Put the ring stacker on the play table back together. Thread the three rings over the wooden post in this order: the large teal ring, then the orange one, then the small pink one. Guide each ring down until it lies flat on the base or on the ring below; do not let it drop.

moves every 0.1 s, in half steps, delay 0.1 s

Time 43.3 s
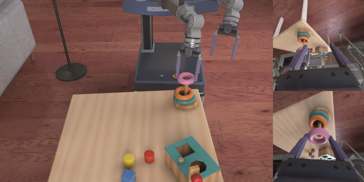C538 R545684503485593466592500461073e546626548 L587672525472575440591500457080e601626588

R500560500e500552498 L500558500e500552496
R500556502e500550500 L500554500e500550498
R500548502e502552506 L500544500e502552504
R500530500e502536506 L500528500e502536506
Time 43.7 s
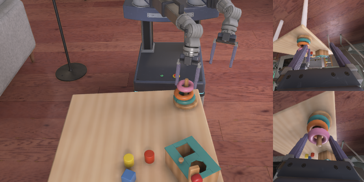C538 R544694503486593467592500461073e546636547 L587683526472575441590500457080e601636587

R500512500
hold
hold
hold
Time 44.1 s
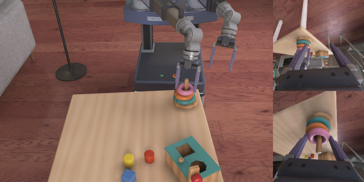C538 R544698503485592465592500461073e546640548 L587687526472574439591500457080e601640588

R500498500500500500500
hold
hold
hold
R500498500500500500510
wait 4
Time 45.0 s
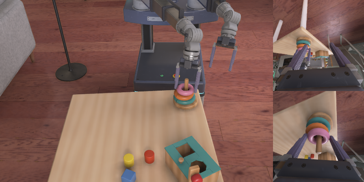C538 R545698503485592465592500461080e546640548 L587687525472574440591500457080e601640588

hold
R498494500 L500494502
R498484500e500486500 L500484502e500486500
R498470500e500472500 L500470500e500472500
R500454502e500460502 L498454500e502460500
R500440502e502452506 L498440500e502452504
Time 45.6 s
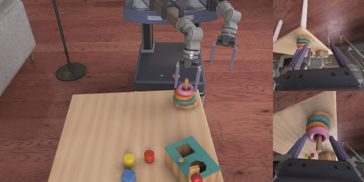C538 R544696502485592465592500461080e546638548 L587685526472574439591500457080e601638588

R500432500e504448508 L498432502e502448508
R500432500e502448506 L500432500e504448506
R500436500e500448502 L500438500e502448502
R500438500e500448502 L500440500e502448500
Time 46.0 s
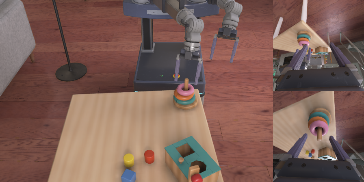C538 R544686502484592463592500461080e546628549 L587674526471573438590500457080e601628589

R500438500e500448500 L500442500e500448500
R500436500e500450502 L500440500e502450502
R500438502e500448502 L500440500e500448500
R500438502e500448502 L498440502e500448502
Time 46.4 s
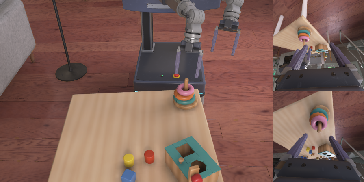C538 R545676502484592463592500461080e546618549 L587664525471573438590500457080e601618589

R500444500e498450496 L498446502e500450498
R498456500e496454492 L498458500e498454494
R498474500e498472494 L500476500e500472494
hold
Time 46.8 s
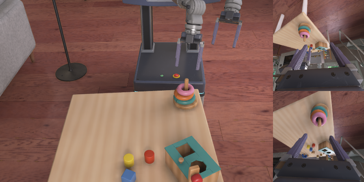C538 R545666502485592464592500461080e546608549 L587655526471574439591500457080e601608588

hold
hold
hold
hold
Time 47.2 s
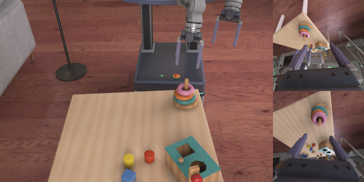C538 R545665502485592465592500461080e546607548 L587654526472574439591500457080e601607588

hold
hold
hold
hold
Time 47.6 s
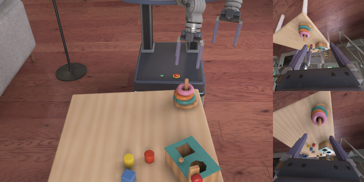C538 R545665503485592465592500461080e546607548 L587654526471574439590500457080e601607588

hold
hold
hold
hold
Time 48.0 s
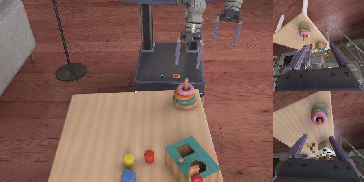C538 R545665503485592465592500461080e546607548 L587654526471574439591500457080e601607588

done
